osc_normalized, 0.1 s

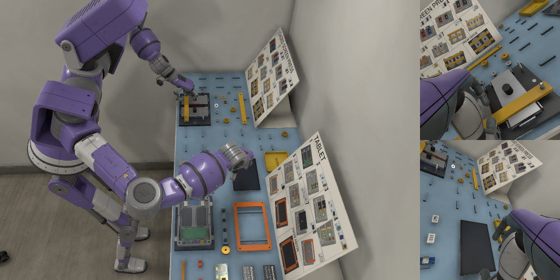R 551 -146 123, 0 0 -100, 51 86 0, 36, tips 15 11 112, 15 82 114, 6 43 74, -10 40 66. L 349 317 55, 0 0 -100, -100 -1 0, 12, tips 17 -28 107, 17 -65 108, 6 -43 72, -10 -40 64. Base. Camera 429 -907 1112, 2 68 -74, 100 -2 0

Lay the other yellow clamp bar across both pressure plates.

[0.000, 0.000, 0.000, 0.000, 0.000, 0.000, 0.24, 0.000, 0.000, 0.000, 0.000, 0.000, 0.000, 0.000, 0.000, 0.000, 0.000, 0.000, 0.000, -0.005, 0.000, 0.025, 0.000, 0.000, 0.000, 0.76, 0.000, 0.000, 0.000, 0.000, 0.000, 0.000, 0.000, 0.000, 0.000, 0.000, 0.000, 0.000, 0.000, 0.000, 0.000]
